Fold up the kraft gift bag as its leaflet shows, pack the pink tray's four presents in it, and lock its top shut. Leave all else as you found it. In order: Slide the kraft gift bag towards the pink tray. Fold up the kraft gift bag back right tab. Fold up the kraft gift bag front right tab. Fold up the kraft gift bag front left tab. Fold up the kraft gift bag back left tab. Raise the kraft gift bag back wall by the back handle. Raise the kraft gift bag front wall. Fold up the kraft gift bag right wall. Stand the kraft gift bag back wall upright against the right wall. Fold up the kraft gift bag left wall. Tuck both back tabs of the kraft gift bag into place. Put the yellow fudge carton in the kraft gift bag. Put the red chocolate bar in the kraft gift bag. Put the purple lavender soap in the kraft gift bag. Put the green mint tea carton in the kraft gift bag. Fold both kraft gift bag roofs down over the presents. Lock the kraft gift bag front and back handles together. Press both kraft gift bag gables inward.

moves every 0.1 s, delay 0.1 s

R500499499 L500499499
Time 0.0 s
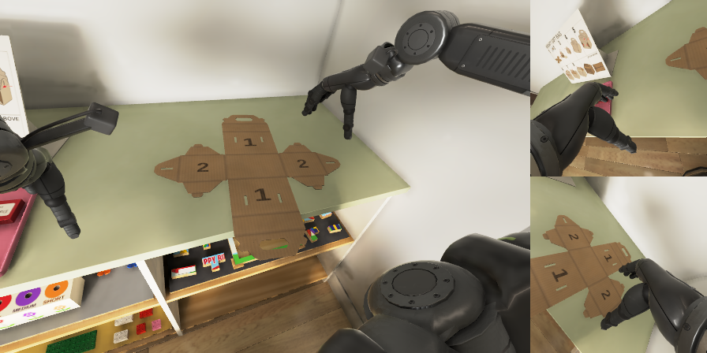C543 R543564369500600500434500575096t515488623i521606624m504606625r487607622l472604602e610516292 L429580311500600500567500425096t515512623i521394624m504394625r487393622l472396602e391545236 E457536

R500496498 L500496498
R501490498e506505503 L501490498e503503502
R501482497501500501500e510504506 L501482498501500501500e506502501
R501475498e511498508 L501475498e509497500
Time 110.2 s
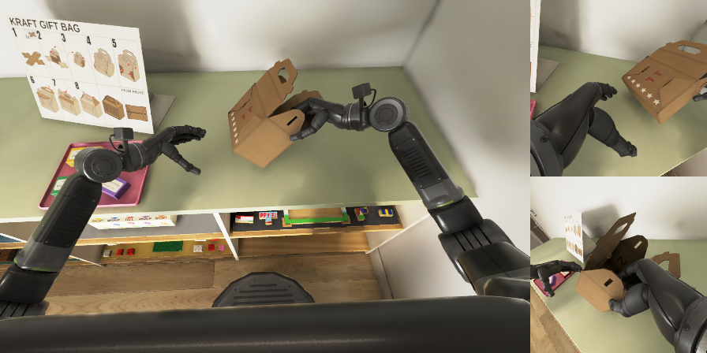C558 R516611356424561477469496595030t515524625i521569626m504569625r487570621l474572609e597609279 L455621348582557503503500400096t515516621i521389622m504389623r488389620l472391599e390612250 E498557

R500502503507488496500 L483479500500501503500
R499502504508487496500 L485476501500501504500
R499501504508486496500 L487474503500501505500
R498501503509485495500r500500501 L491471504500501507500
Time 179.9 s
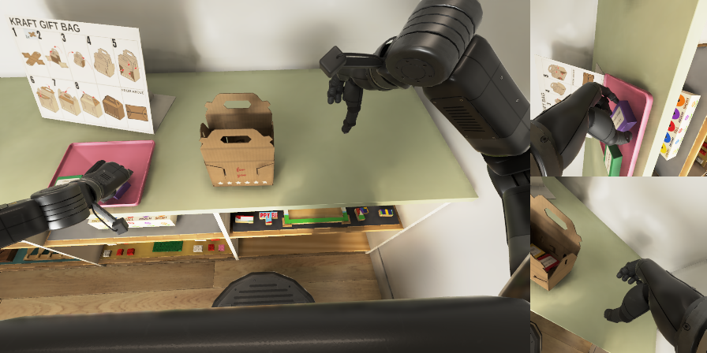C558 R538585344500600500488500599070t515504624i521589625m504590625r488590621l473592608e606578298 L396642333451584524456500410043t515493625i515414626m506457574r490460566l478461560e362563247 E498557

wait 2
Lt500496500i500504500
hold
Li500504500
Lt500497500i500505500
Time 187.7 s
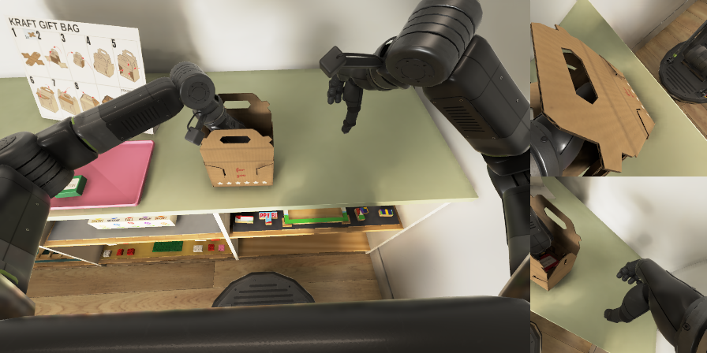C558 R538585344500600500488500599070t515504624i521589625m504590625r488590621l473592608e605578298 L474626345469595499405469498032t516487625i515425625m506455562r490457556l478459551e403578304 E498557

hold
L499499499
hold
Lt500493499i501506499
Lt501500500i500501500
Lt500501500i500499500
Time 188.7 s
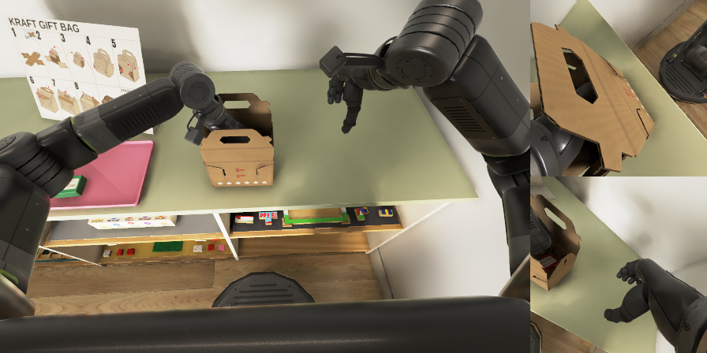C558 R538585343500600500488500599070t515504624i521589625m504590625r488590621l473592608e605578298 L474626345469595499405469498036t515489624i515422625m506455562r490457556l478459551e403578304 E498557

Lm500502507l500501503
Lm500501508r500502507l501502506
Lt500501500m500501507r500500504
L500487499m500500505r500500504l500500503
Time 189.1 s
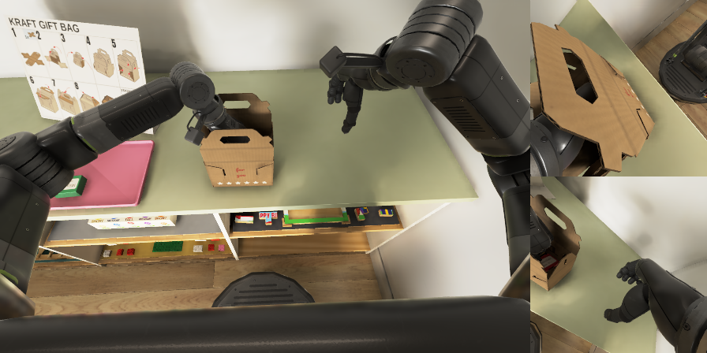C558 R538585343500600500488500599070t515504624i521589625m504590625r488590621l473592608e605578298 L474626345469595499405469498045t515495624i515413626m506457571r490459562l479460556e403578304 E498557

L499467498r500500502l500500502
L498448498r500500502l500500502
L499440498t500499500m500500501r500500502
L500438499
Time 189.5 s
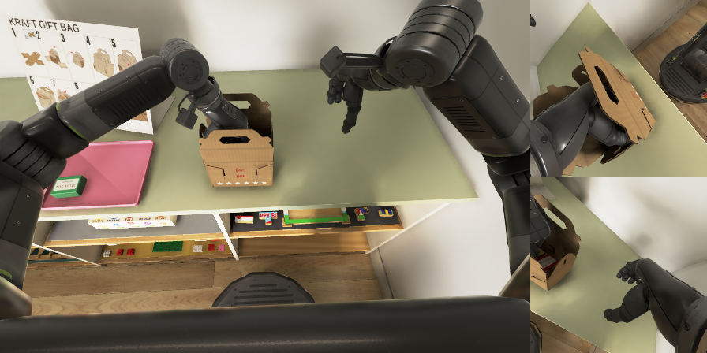C558 R538585343500600500488500599070t515504624i521589625m504590625r488590621l473592608e605578298 L474612344469595500405469498045t515495625i515413626m506457574r490459564l478460559e402573305 E498557

L500439499r500501501
L495441499500498500500r500501501e501468507
L488443498502496501500
L471457496505490502500
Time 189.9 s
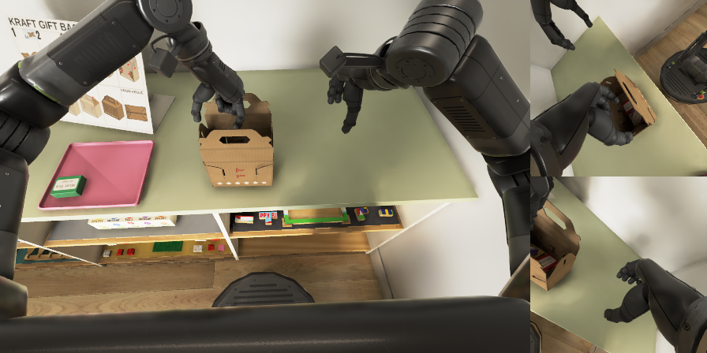C558 R538585343500600500488500599070t515504624i521589625m504590625r488590621l473592608e605577298 L473588344469595500405469497044t515494624i515413625m506457574r490460566l478460559e403561309 E498557

L452482493508483503500
L436499491510477504500
L432506491510476505500
L432506491511476505500
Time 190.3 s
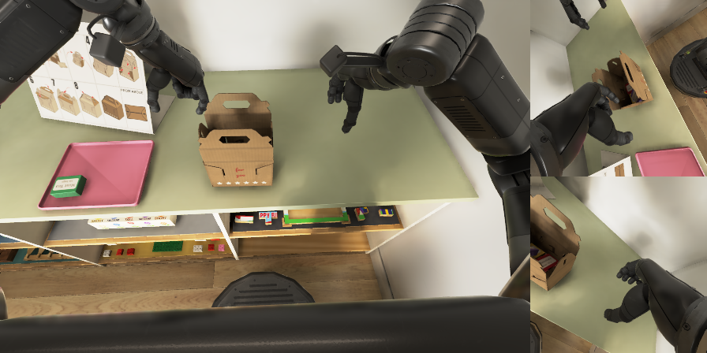C558 R538585343500600500488500599070t515504624i521589625m504590625r488590621l473592608e605577298 L453581342465594503411467470044t515494624i515413625m506457574r490460566l478460559e390556301 E498557

L433506492511476505500
L434507492511476505500e463497447
L435509492511476505500
L437512492511476505500
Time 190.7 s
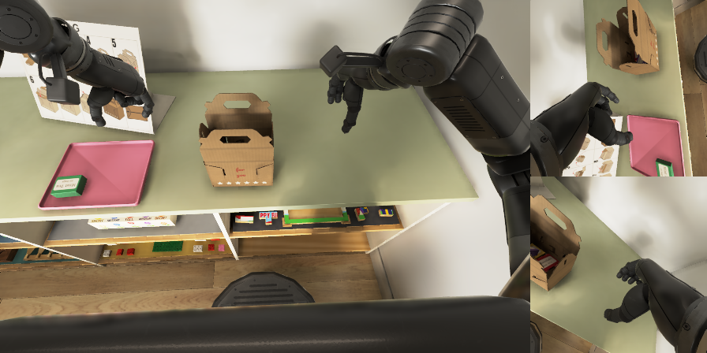C558 R538585344500600500488500599070t515504624i521589625m504590625r488590621l473592608e605578298 L422585339457590504432470434044t515494624i515413625m506457574r490460566l478460559e370556275 E498557

L438517492511476505500
L442523493511477505500
L444530493511477505500
L449534494510478505500
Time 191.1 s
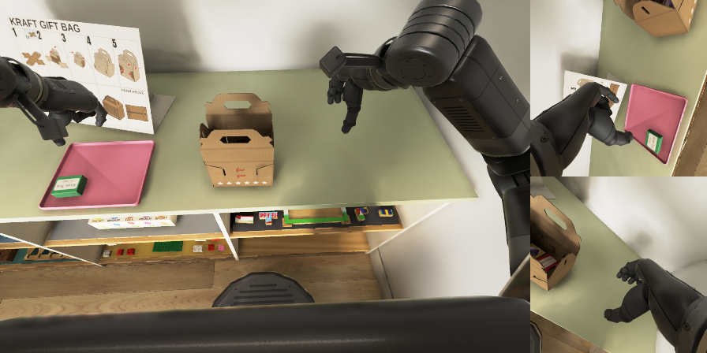C558 R538585344500600500488500599070t515504624i521589625m504590625r488590621l473592608e606578298 L398594337450587502460479411044t515494624i515413625m506457574r490460566l478460559e362555256 E498557

L452538494510479504500
L455541495510479504500
L456545495510479504500
L458545496509480504500
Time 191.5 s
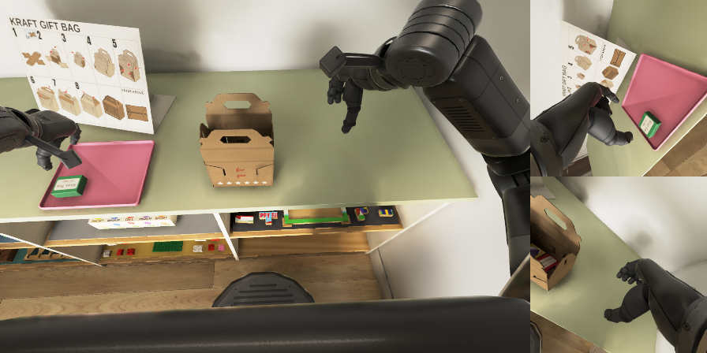C558 R538585344500600500488500599070t515504624i521589625m504590625r488590621l473592608e606578299 L378610335446584498489490401044t515494624i515413625m506457574r490460566l478460559e361554246 E498557

L457545496509480504500
L467534497508484504500
L483518498
hold
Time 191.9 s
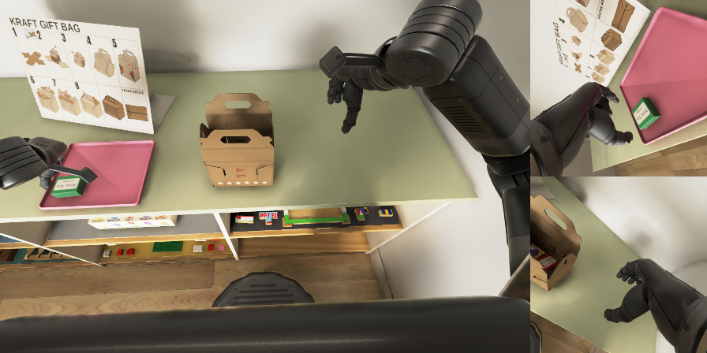C558 R538585344500600500488500599070t515504624i521589625m504590625r488590621l473592608e606578298 L365625334443582494510500401044t515494624i515413625m506457574r490460566l478460559e361557246 E498557

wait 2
L501499500
hold
L501499501
L502499501
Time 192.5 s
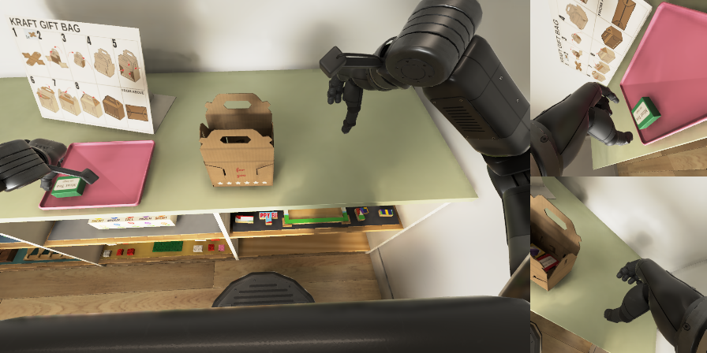C558 R538585344500600500488500599070t515504624i521589625m504590625r488590621l473592608e606578298 L365625334443582494510500401044t515494624i515413625m506457574r490460566l478460559e361557246 E498557

hold
hold
hold
L502514501
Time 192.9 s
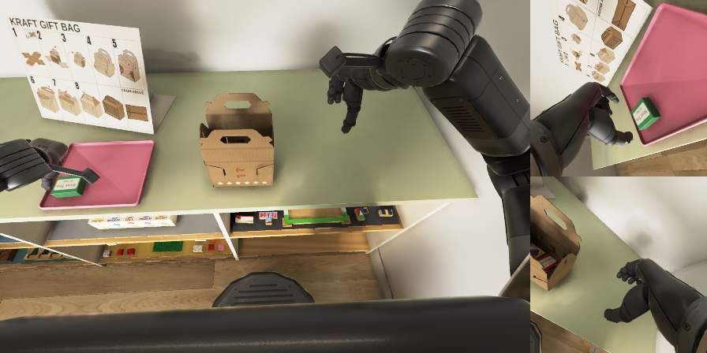C558 R538585344500600500488500599070t515504624i521589625m504590625r488590621l473592608e606578298 L365625334443582494510500401044t515494624i515413625m506457574r490460566l478460559e361557246 E498557

L502528502
L502533502500501500500
L501528502
L501524501
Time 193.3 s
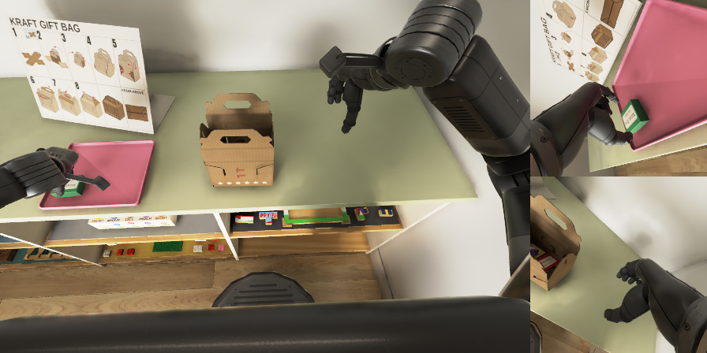C558 R538585344500600500488500599070t515504624i521589625m504590625r488590621l473592608e606578298 L365636335443582495509500400044t515494624i515413625m506457574r490460566l478460559e362562250 E498557

L501520500e502506508
L501512499
hold
hold
